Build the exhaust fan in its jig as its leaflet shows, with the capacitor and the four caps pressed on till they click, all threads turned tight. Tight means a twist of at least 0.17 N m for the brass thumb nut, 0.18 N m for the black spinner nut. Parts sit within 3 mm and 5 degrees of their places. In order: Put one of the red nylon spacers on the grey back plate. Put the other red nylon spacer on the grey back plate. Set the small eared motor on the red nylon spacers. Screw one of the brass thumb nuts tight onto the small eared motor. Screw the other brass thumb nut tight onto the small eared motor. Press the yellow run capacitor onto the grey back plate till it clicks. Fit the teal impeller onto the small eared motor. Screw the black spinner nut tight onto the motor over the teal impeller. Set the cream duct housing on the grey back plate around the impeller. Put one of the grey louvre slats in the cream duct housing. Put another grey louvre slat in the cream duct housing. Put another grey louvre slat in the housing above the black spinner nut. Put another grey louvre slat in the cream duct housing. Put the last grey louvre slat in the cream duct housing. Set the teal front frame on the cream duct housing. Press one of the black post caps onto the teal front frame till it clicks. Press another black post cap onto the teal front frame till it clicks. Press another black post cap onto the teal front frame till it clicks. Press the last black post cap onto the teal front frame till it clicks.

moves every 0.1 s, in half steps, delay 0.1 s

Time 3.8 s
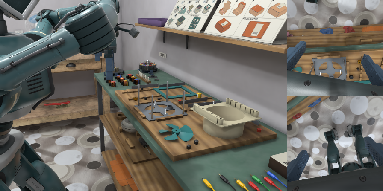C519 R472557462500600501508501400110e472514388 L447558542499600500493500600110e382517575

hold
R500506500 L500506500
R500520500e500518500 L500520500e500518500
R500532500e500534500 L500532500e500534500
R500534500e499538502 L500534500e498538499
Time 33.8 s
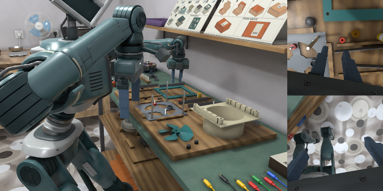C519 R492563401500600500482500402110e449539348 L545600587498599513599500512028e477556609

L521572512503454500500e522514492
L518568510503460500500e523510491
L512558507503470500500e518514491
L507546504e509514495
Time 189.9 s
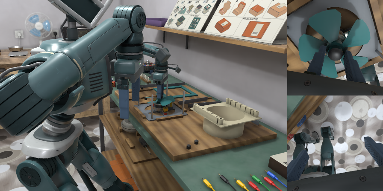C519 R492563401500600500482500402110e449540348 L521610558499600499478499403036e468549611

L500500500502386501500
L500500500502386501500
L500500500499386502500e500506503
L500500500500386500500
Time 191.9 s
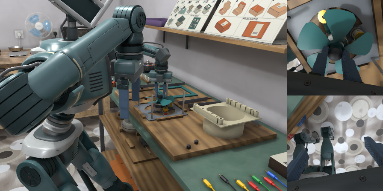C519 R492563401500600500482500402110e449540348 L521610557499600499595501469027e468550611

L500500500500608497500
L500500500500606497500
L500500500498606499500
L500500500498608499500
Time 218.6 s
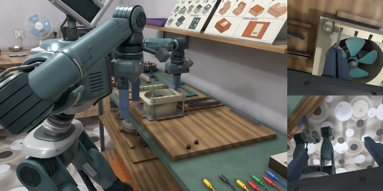C519 R492563401500600500482500402110e449540348 L539597551500600499407499464002e487550605

L500512500
L500510500
L500510500
L500510500
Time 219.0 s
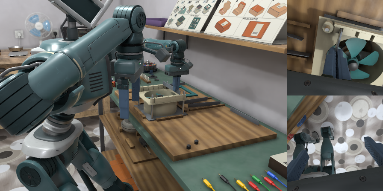C519 R492563401500600500482500402110e449540348 L539600551499600499407499464002e487550605

L500512500
L500512500
L500512500
L500510500
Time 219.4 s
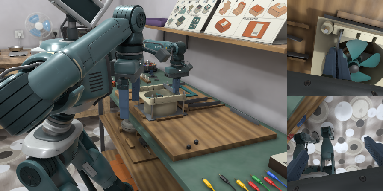C519 R492563401500600500482500402110e449540348 L539602551500600499407499464002e487551605

L500510500
L500510500
L500512500
L500510500
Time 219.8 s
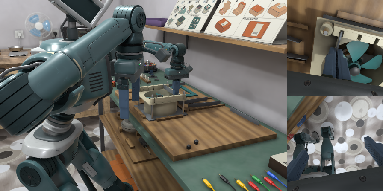C519 R492563401500600500482500402110e449540348 L539604551499600499407499464002e487551605

L500500500
hold
hold
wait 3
L500500500500500500514
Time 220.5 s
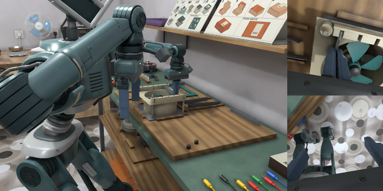C519 R492563401500600500482500402110e449540348 L539605551499600499407499464002e487551605

hold
hold
hold
hold
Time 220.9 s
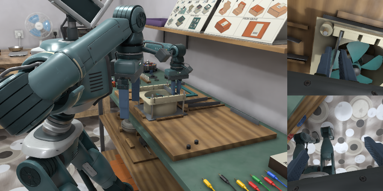C519 R492563401500600500482500402110e449540348 L539605551499600499407499464016e487551605

L499486502
L499466504
L489458522500494500500
L473464548500490500500
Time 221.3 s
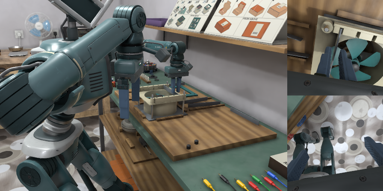C519 R492563401500600500482500402110e449540348 L539600552500600499407499464016e487551605

L463472576502484501500
L461478595502480501500
L467482605500478500500
L478486611500476500500
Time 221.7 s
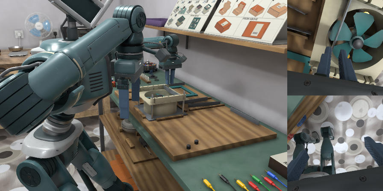C519 R492563401500600500482500402110e449540348 L532595569499600500412499453016e474553610

L494492614502474501500
L509500611502474501500
L522518602502476501500
L533542592503478500500
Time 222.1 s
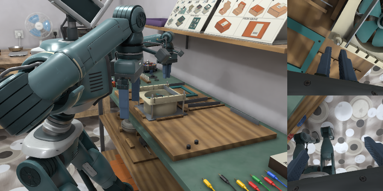C519 R492563401500600500482500402110e449540348 L532593592499600499422499437016e462555612

L543560583503480500500
L551568576501482498500
L555564569501484498500
L556556562503486500500
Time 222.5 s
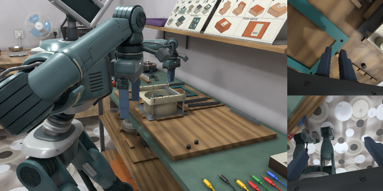C519 R492563401500600500482500402110e449540348 L541606609499600499432499426016e465555612

L550544546503488500500
L538532529501492498500
L524518515501496498500
L511506506501498498500
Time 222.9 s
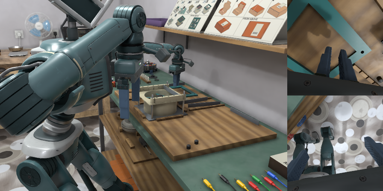C519 R492563401500600500482500402110e449540348 L550614618499600499438499421016e475554610

hold
hold
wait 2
B500500499
B500500493
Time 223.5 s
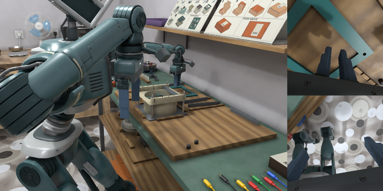C519 R492563401500600500482500402110e449540348 L551614618500600500439500421016e476554609

B500500482
B499500469
L501500498 B499500457
B499500446
